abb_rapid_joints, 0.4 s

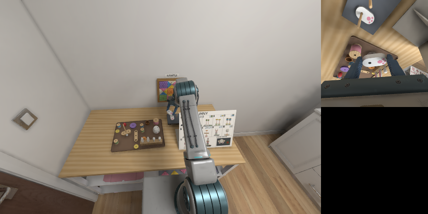R joints -3 61 -13 67 28 74 32, 651 17 925, -26 30 -92, -77 -64 1, 57. Torso joints 602. Base. Camera 6 145 1617, 71 -5 -70, -7 -100 0
MoveAbsJ [-2.6,60.7,-13.2,66.6,28.4,74.0,31.7], vmax, fine, tool0;
g_MoveTo 56.8;
Set_torso [601.7];
Set_base [0.0,0.0,0.0];

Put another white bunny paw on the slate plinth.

MoveAbsJ [0.9,60.5,-14.9,66.4,34.2,71.6,42.3], vmax, fine, tool0;
g_MoveTo 47.0;
